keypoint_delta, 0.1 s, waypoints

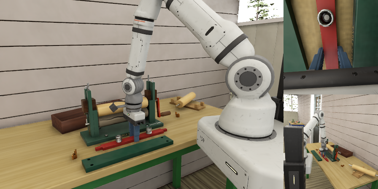R -40 376 765, -1 100 0, -50 -1 87, 30. Base. Camera 390, -1 24 97, 100 2 0

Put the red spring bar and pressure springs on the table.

R500503500508499486493499514 B500500500
